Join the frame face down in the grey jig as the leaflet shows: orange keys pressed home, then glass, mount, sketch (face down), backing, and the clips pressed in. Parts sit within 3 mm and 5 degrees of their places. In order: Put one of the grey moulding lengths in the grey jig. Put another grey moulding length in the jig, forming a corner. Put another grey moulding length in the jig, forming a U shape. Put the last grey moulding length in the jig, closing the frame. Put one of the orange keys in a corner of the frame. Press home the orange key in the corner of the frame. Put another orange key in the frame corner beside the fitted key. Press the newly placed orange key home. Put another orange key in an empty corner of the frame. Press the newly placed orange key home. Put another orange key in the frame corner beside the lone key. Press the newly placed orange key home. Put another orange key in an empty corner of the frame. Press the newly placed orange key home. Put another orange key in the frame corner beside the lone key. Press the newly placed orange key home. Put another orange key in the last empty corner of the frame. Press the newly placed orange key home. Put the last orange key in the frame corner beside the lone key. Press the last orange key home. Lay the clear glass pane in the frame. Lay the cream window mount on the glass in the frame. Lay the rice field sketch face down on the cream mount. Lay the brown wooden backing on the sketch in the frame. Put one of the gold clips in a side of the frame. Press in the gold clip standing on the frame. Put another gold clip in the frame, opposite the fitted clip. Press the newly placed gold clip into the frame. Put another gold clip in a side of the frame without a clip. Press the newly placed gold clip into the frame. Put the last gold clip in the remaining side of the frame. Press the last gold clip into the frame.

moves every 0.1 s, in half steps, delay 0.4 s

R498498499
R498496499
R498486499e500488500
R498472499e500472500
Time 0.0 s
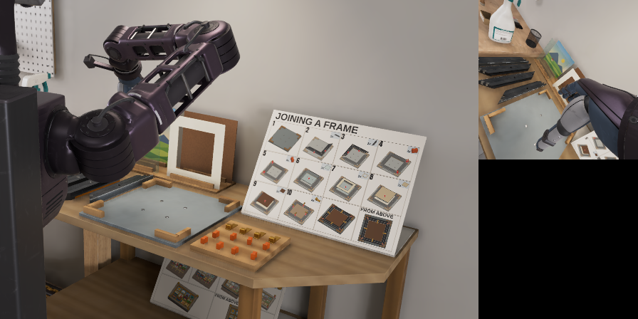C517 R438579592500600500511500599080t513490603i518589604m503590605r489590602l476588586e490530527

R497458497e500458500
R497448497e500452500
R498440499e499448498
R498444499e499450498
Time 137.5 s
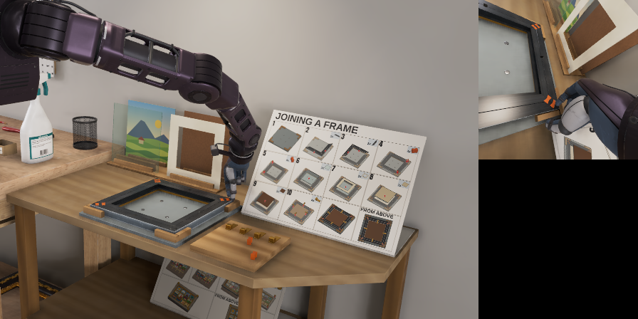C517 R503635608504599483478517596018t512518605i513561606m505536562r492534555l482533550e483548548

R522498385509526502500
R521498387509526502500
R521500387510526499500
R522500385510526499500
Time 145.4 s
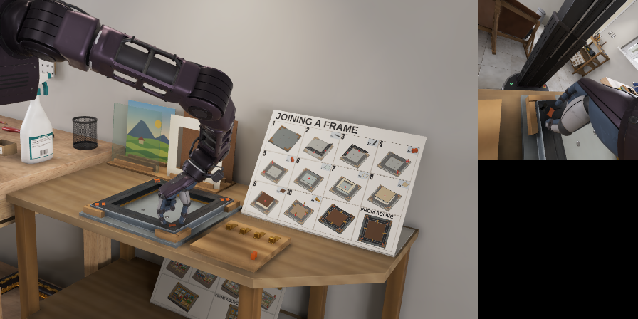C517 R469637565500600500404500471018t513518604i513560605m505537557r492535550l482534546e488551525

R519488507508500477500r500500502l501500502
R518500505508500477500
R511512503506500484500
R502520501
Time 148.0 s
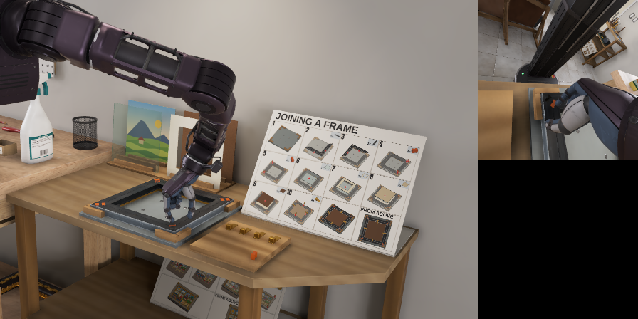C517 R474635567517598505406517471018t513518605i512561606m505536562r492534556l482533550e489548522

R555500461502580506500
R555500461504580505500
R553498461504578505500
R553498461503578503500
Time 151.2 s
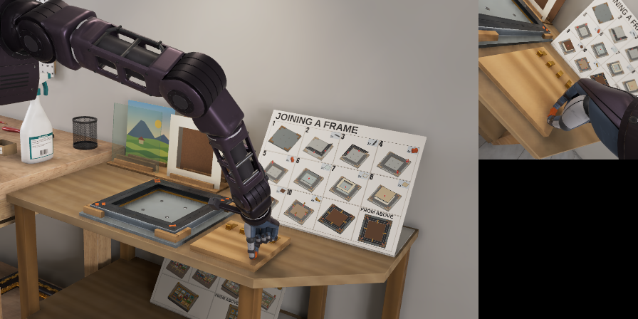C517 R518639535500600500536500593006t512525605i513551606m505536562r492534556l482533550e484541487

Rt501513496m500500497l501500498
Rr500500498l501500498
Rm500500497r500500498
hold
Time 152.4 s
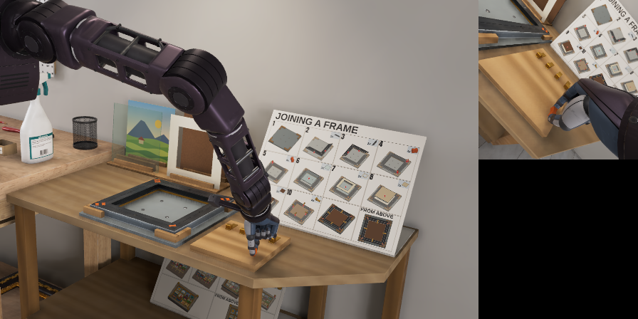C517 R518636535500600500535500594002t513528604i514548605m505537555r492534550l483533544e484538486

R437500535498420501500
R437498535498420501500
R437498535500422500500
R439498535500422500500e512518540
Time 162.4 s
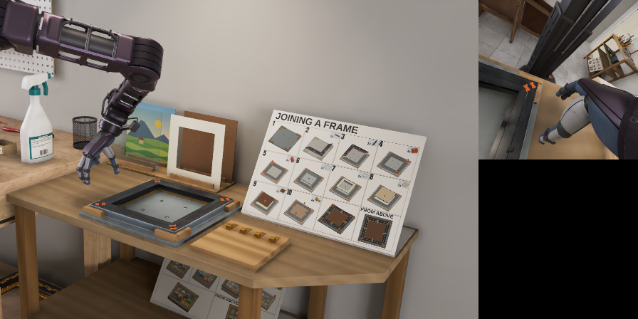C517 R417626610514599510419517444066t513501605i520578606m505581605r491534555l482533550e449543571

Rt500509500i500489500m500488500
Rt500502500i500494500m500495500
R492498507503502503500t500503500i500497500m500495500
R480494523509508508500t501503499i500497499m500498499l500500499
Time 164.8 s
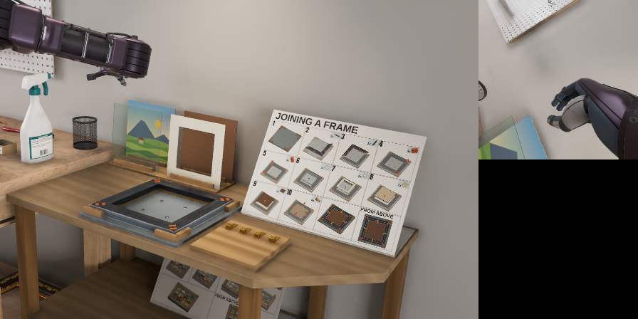C517 R417577698516577562488439578016t513525604i520554605m505554605r492534556l482533550e438545591

R503518476477528515500
R499512482484518511500
R499504490491510505500
hold
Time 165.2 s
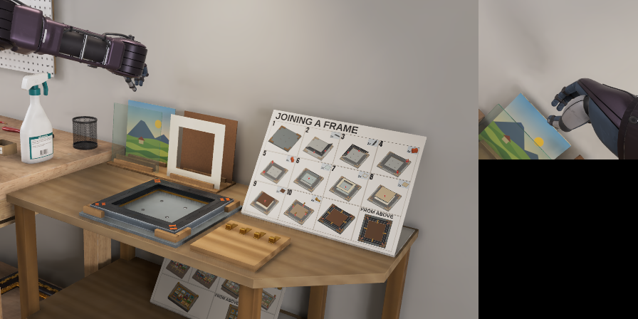C517 R425581695518590539534457584016t513525604i520554605m505554605r492534556l482533550e435546595

hold
hold
hold
R497514497
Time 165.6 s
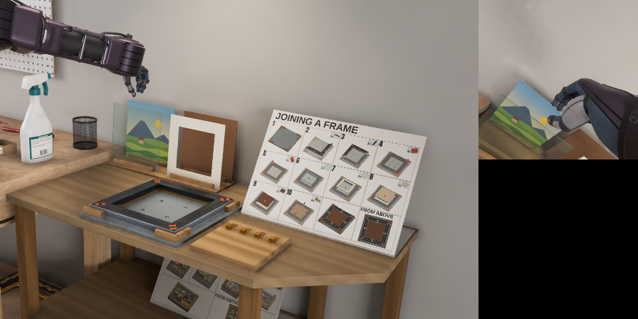C517 R426584691515596525549471582016t513525604i520554605m505554605r492534556l482533550e434545597

R497528497
R497536497
R497534497
R497522497
hold
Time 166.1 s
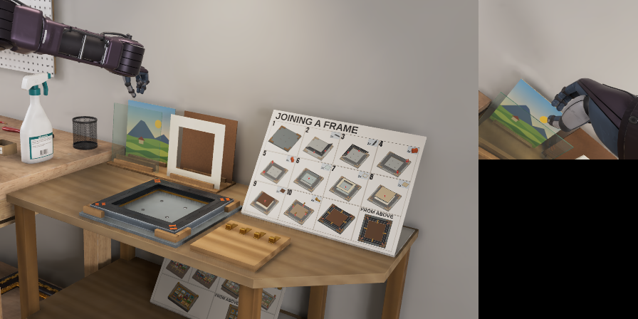C517 R426586691515596525549471582016t513525604i520554605m505554605r492534556l482533550e433546597

hold
R498498499
hold
R498502499
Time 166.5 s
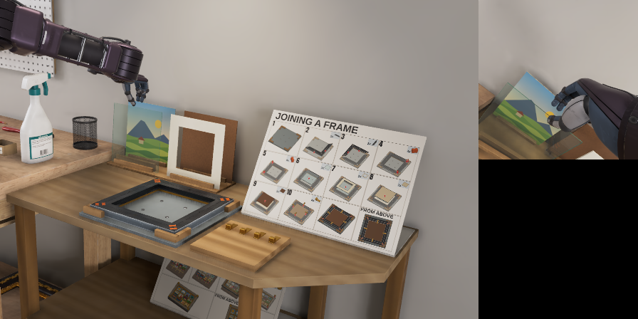C517 R426592691515596525549471582016t513525604i520554605m505554605r492534556l482533550e432549597

R498510499
R498518499
R498522499
R498522499
R498520499502498499500
R498512499
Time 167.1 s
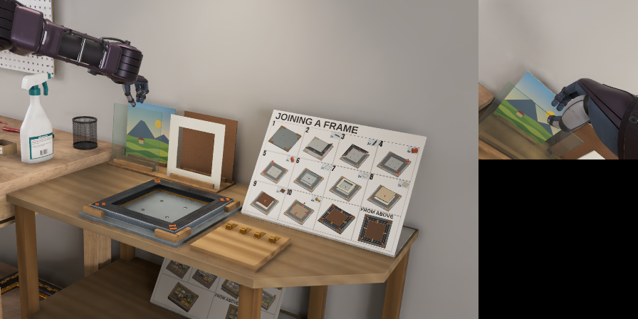C517 R426592691515596525549471582016t513525604i520554605m505554605r492534556l482533550e432549597

hold
R498500499
hold
hold
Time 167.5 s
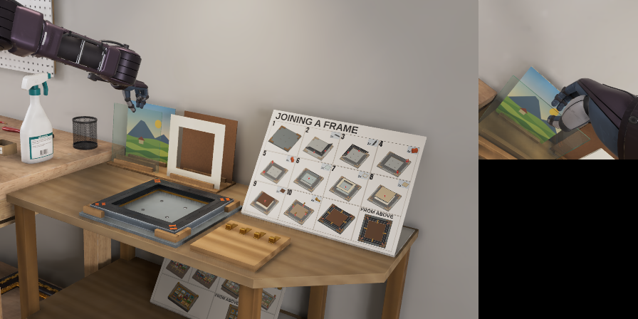C517 R426597691515596525549471582016t513525604i520554605m505554605r492534556l482533550e431552597

R494498493495502504500t500505500i500496500m500495500
R490498488488502508500
R489496484484500509500t500505500i500496500m500495500
R489496484486500508500t500504500i500495500m500494500
R493496490492500507500t500504500m500495500
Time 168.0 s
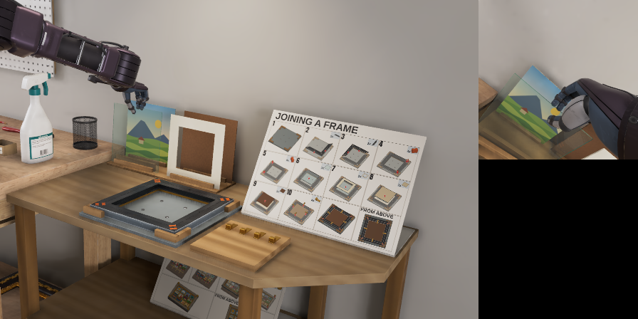C517 R426598691515596525549471582016t513525604i520554605m505554605r492534556l482533550e431552597

Rt500504500i500495500m500494500
R497498497498500501500t500505500i500495500
Rt500501499i500497500m500498499
Rt500506498i499499499m500497498r500500499
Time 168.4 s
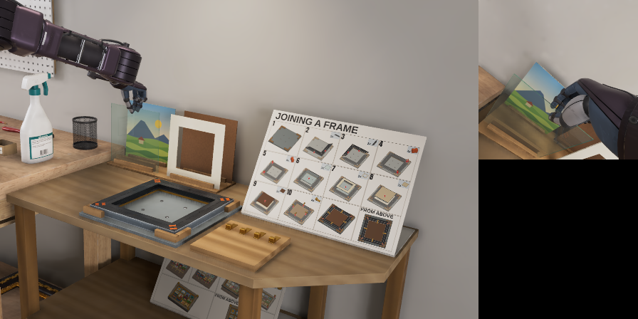C517 R424598688509598516551481584003t513531604i520548605m505547606r492534556l482533550e431551597

Rt501511496i499497498m499495497r500500497l500500498
Rt501513495m499494497
R499484498i499496498l501500498
R499460498i499495498m500493496r500500498l501501498
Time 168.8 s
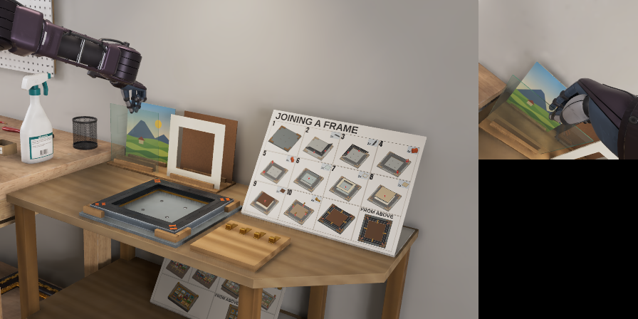C517 R424598688508599515551483584000t513532605i520544606m506544606r492534556l482533550e431550597

R494446481503500497500r500500498
R483452449507500496500r500500498l500500498
R475468416510500493500
R472480391514500492500t501512496r500500498l500500498e551496426
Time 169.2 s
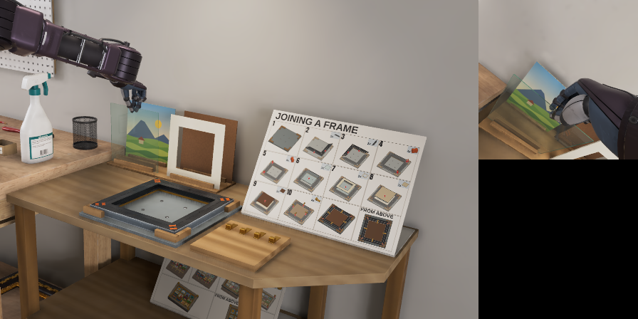C517 R424596688508599515551483584000t513534604i520545605m505544606r492534553l482533548e431550597

R480490385514498492500e551490420
R494494389512494492500e549488412
R516498399511492495500r500501498l500501498e547484405
R539500405509488495500e544472395
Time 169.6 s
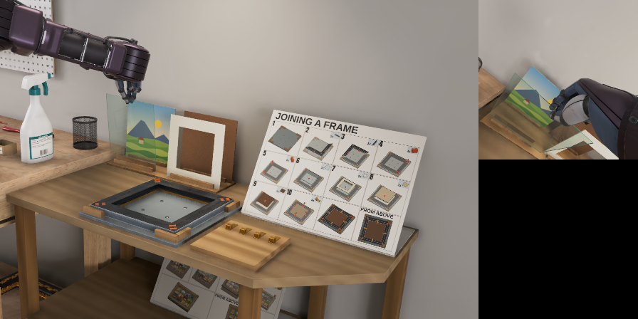C517 R421588677512597520550477583000t513534604i520544605m506544605r492534551l482533546e437548591

R553504411509486495500e539460391
R559504418507486496500
R558504420507486496500r500501499l500501500
R558504422507486496500
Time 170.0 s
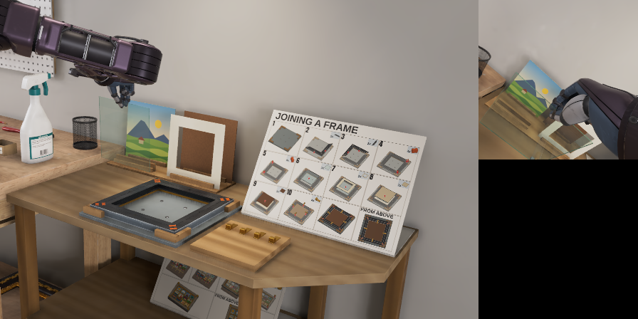C517 R422588657515594530545467583000t513534604i520545605m506544605r492534549l482534544e447546574

R558504422508486498500
R561502424510486497500
R561502424510486497500
R561504424510484497500
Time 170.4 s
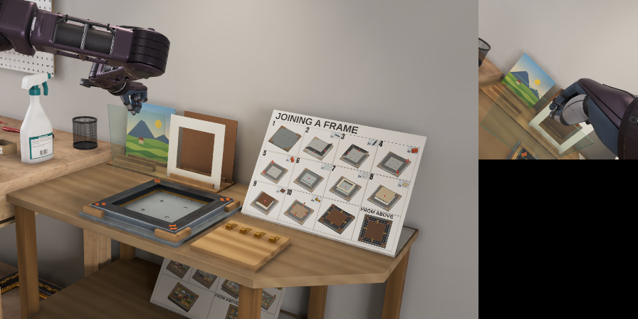C517 R434589641515592536536461585000t513534604i520545605m506544605r492535547l482535543e453537553

R561504424508484498500
R561504426508486498500
R553504432506490498500
R544502443504492499500
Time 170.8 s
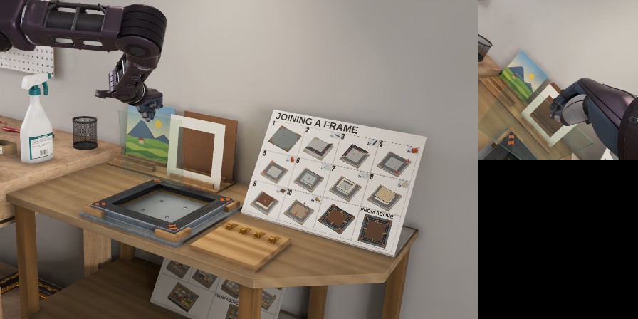C517 R446589626513589544527455585000t513534604i520545605m506544605r492535547l482535543e454525536

R534502454
R530500462
R521500471e492500479
hold
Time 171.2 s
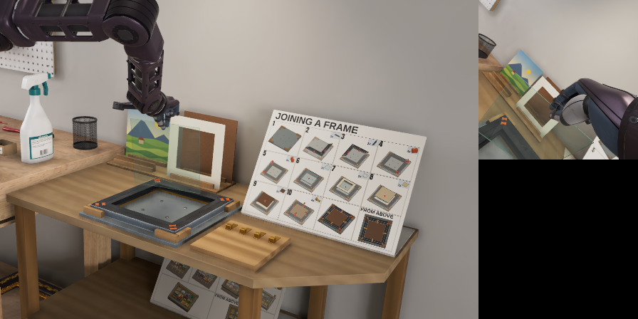C517 R458590612510587549519450585000t513534604i520545605m506544605r492535547l482535543e451517525

hold
hold
R497498503
hold
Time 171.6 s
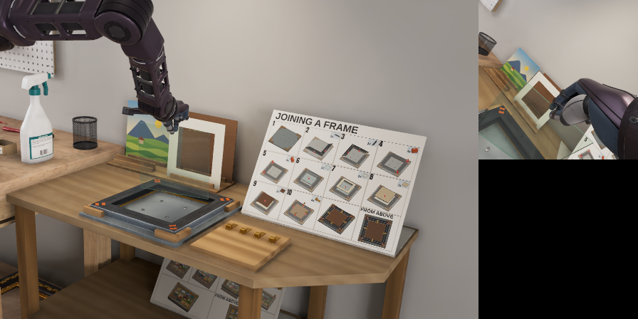C517 R464591605510587549518450585000t513534604i520545605m506544605r492535547l482535543e449516519

Re497512490
Re494524479
Re491530471
Re489536470
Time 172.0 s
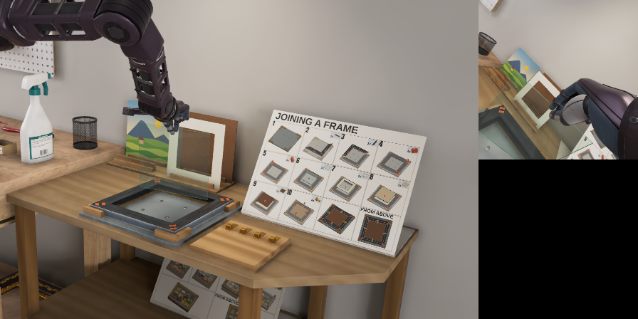C517 R464591605510587549518450585000t513534604i520545605m506544605r492535547l482535543e448516519

Re490536472
Re490538472
Re484538475
Re484544475
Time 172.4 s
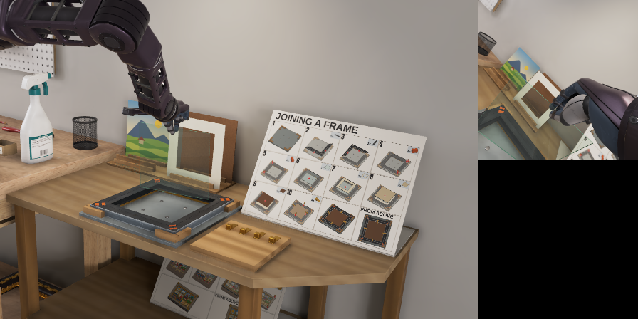C517 R464591605510587549518450585000t513534604i520545605m506544605r492535547l482535543e447520515

Re486540479
Re487536483
Re490528488
Re491524490
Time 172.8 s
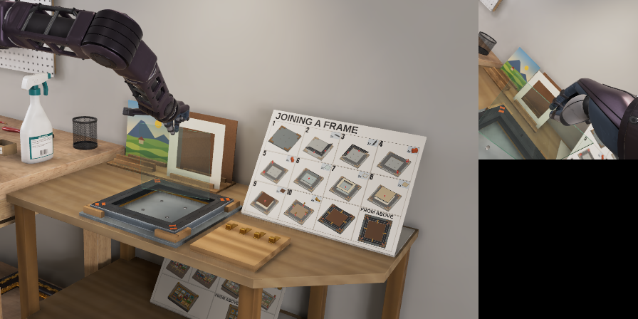C517 R464591604510587549518450585000t513534604i520545605m506544605r492535547l482535543e445527510

R499498502500496500500
R502502501500490500500e472578483
R502510501500486500500e469590488
R499516502
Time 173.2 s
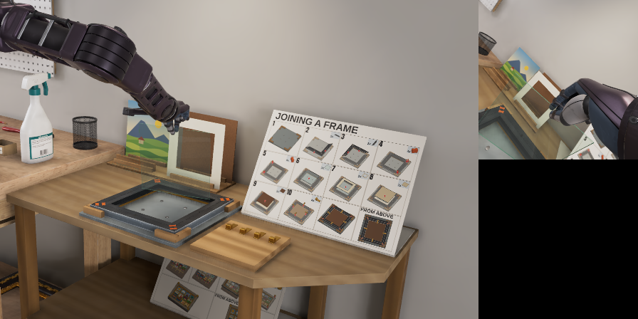C517 R464591604510587549518450585000t513534604i520545605m506544605r492535547l482535543e442533507

R501516510502498499500t502512495i498495498r500501500
R506510521500506500500
R513502530500512500500
R516498533500514500500
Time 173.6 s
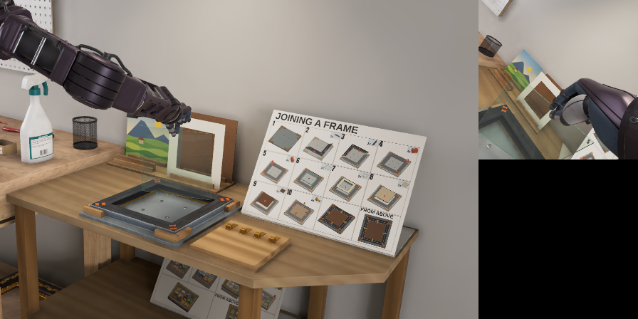C517 R465592604506587550512450586000t513534604i520545605m506544605r492535547l482535543e438544504

R515496531500518500500
R509496529500524500500
R500502529499528498500
R491508528499530498500
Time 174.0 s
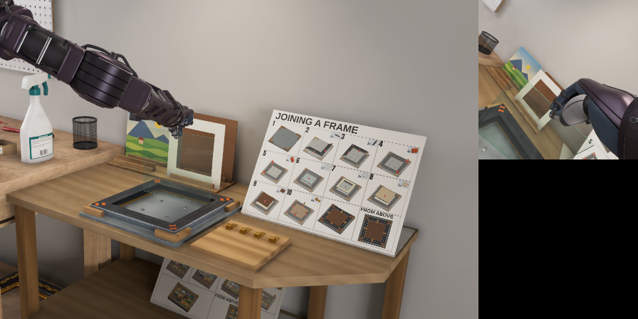C517 R467594608508587549516450585000t513534604i520545605m506544605r492536547l482535543e441545507

R485510513499526496500
R480510487
R477512465499506498500
R475514457
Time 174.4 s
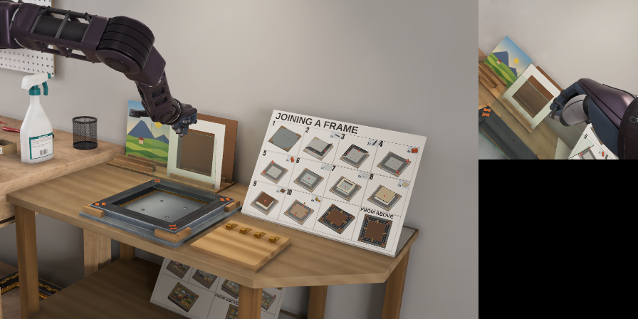C517 R469595614516586548529450581000t513534604i520545605m506544605r492536547l482535543e449530519

R473516458500502500500e495494485
R474520462502502499500e498490494
R473522464502504499500e501490504
R474524468502504499500e505494509
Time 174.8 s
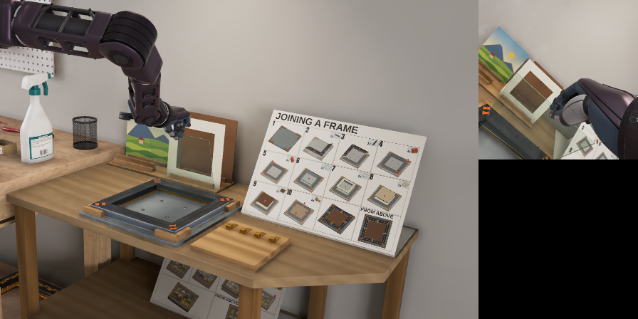C517 R466597611522586545536450578000t514535604i520545605m506544606r492536547l482535543e450528522

R475524472501504498500e510498520
R479524477t500512496i500496499m498492497e509500522
R482522482502502499500e510502526
R485520486e509504522
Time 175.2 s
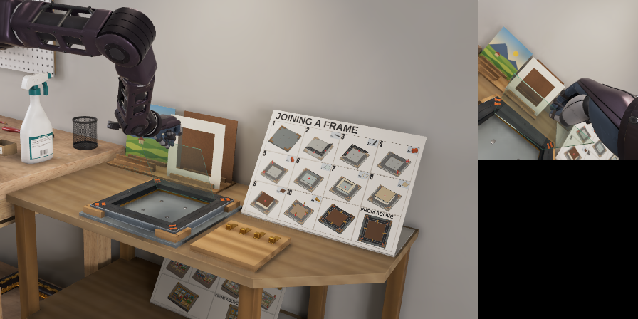C517 R461601603523586546538448577000t513534604i519545605m506544605r492536547l482535543e449526520

R489514491i499498499m500494497e507504517
R494508495
hold
hold
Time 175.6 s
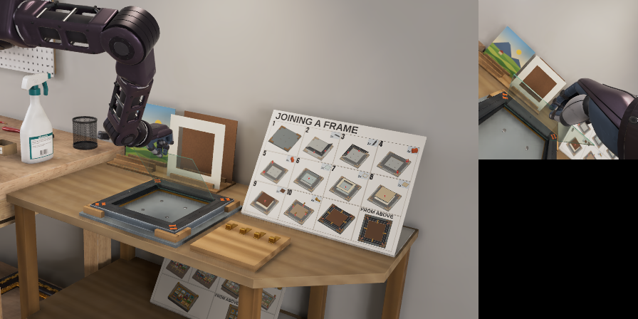C517 R457605598525585547539447575000t513533605i520544605m504543606r492536547l482535543e451526524

hold
R499500502496502501500t501507497i500498499m500497498
R496502499494502502500t500501500i500499500m500499500
R493506496493504504500t500498500i500502500m500502500e501496502
R491512490491504505500t500497500i500504500m500504500
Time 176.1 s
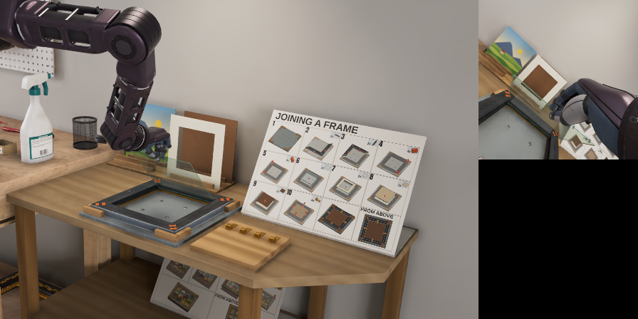C517 R456607597525585547539447575000t513533605i520544605m505543606r492536547l482535543e451526526

R490518486491504505500t500492499i500510500m500512500r500500501l500500501
R487524483491502505500t500485499i500514501m500517500r500498503l500498502
R486530481493502504500t500485499m500513500r500499503l501498505
R486536479493502504500t500488498i500507500r500499505l500499503
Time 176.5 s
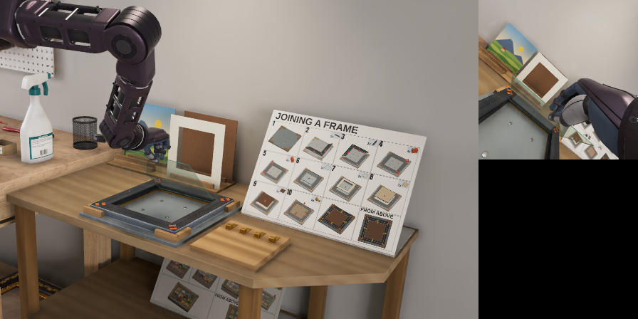C517 R455608596524587543541451576001t513530605i520545605m505544605r492536547l482535543e451526526

R486542481491504505500
R489544484492504507500t500498499l500500501
R490546486493502504500t500503501r500500502
R490548488495502504500t500506501l500500501
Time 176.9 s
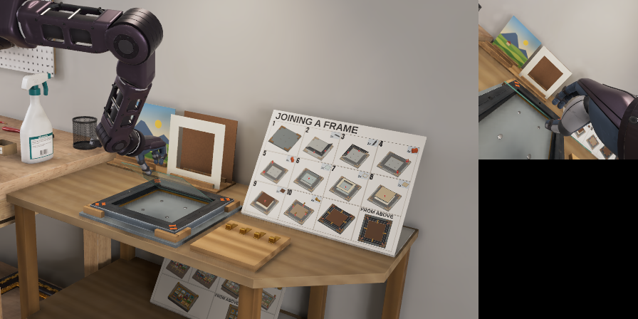C517 R453613592522590538544456578032t513515604i520559606m506560605r492535550l482533546e452526528

R490550488t500506501l500500501e501538539
R491550490r500499501l501499502e500540535
R491544492e497538524
R494536493e494536516
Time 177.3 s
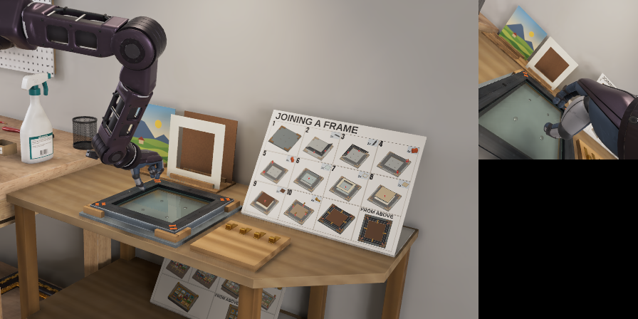C517 R451622589519592534547461579035t513513604i520560605m506561605r492535554l482533548e453530534

R494528495e495528510
R495520497
R496510499
R498504499
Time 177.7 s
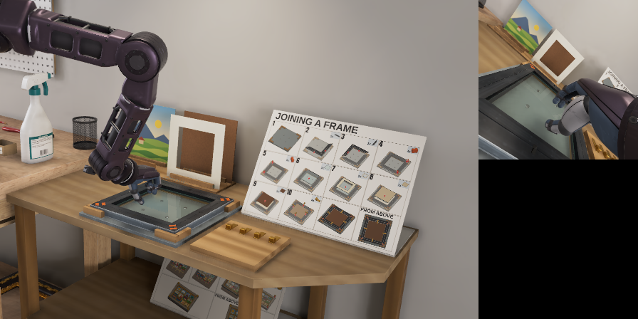C517 R450631587519593533548462579031t513517604i520560605m506561605r492534555l482533550e453537541

R496500495
R493500492
R493500490
R491498492
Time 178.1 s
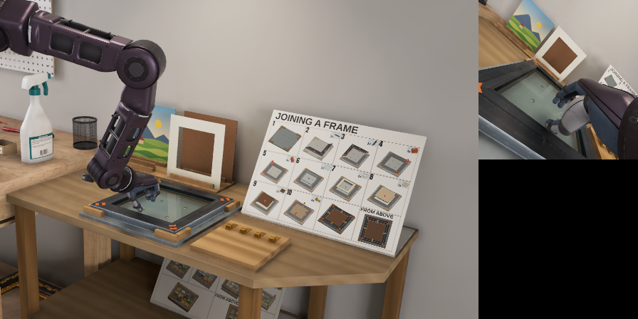C517 R449635586519593533548462579030t513518604i520560605m506561605r492534555l483532550e453542543

R494486493
R495476497
R498470499
R498470501
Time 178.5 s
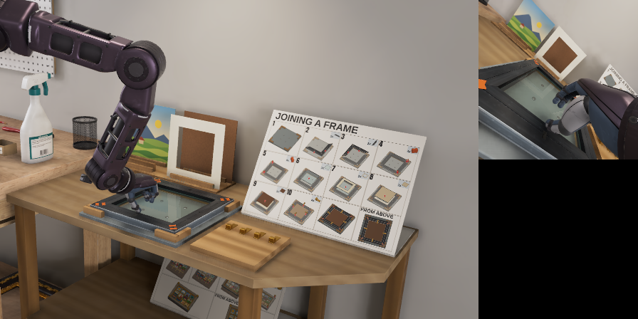C517 R449635585519593532548462579030t513518604i520560605m506561605r492534555l483532550e453542543

R498480501
hold
hold
hold
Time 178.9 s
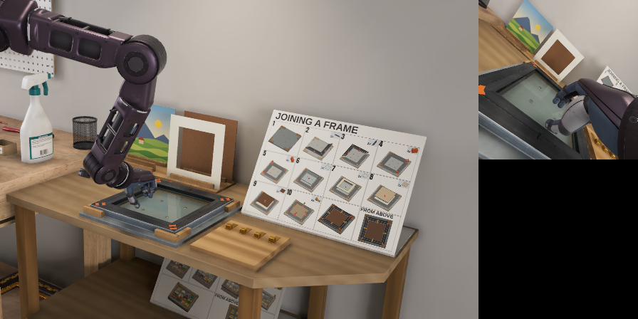C517 R448631584519593532548462579030t513518604i520560605m506561605r492534555l483532550e453539541

hold
hold
R499500502
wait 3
R513472544498500501500t500504500i500496500m500495500
R527446586
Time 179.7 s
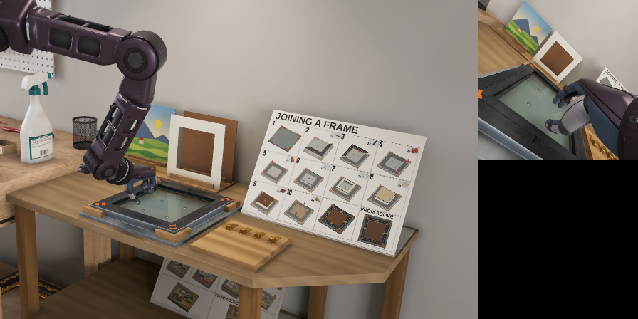C517 R448629584519593532548462579030t513518604i520560605m506561605r492534555l483532550e453537539

R535428613496500501500i500496500m500495500
R534426615t500503500i500496500m500496500
R534426615497500503500t500503500
R534428613497500503500t500503500
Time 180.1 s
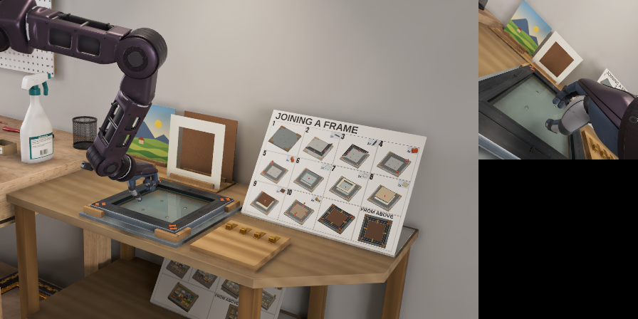C517 R450626589519593532548463580026t513519604i520558605m506559605r492534555l483532550e453535539

R534426613t500503500i500498500m500497499
R534428613496500501500i500499500m499500500
R534428613496500501500t500503499i500498499m500498499
R534428613496500501500t499500500i500501500m500501500
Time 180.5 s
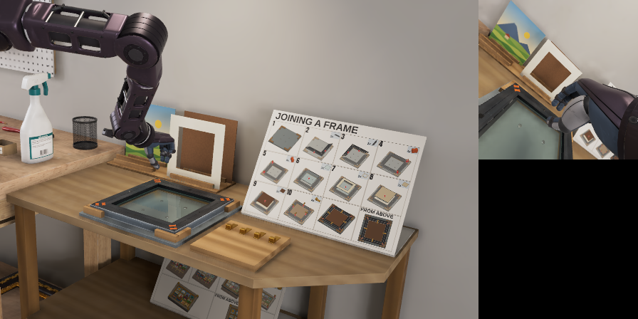C517 R457613611517594529548466581018t513523604i520554605m506554605r492534555l483532550e454529537

R532432609496500501500
R531436605
R531458591498500501500e494510573
R529484577
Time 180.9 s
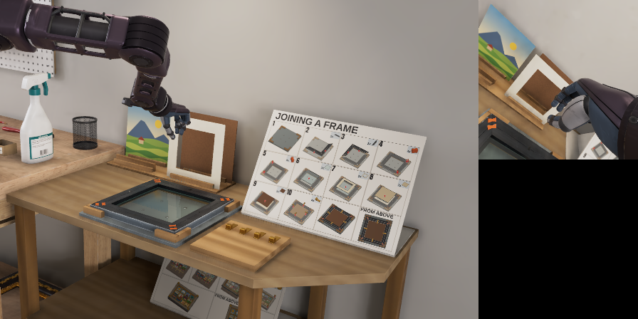C517 R464598633516595527549468581013t513526604i520552605m505552605r492534555l483532550e454530543

R529508564500500500500
R527524550
R517520528
R507510508
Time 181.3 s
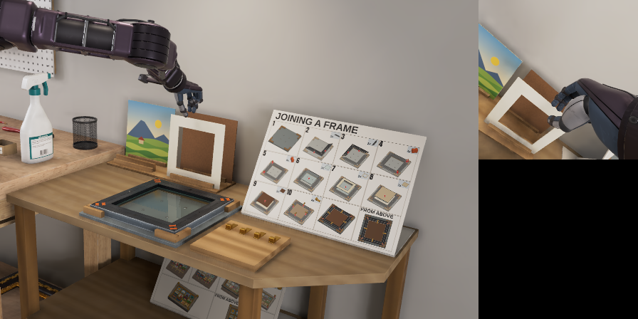C517 R471588653515596525549471582016t512525604i520554605m505553605r492534555l483532550e454533556

hold
hold
hold
hold
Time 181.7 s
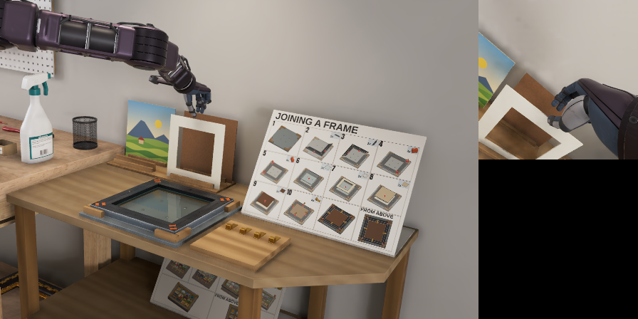C517 R476591662514596525549471582016t512525604i520554605m505553605r492534555l483532550e451536567

R498500499
R497500497
hold
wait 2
R498506499
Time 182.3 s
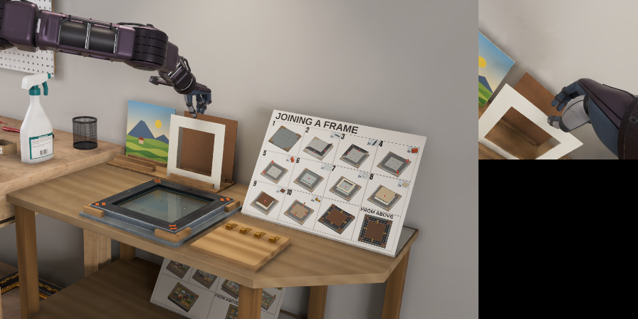C517 R476591662515596525549471582016t512525604i520554605m505553605r492534555l483532550e451536567

R496516499
R496522499
R496524499
R498520501
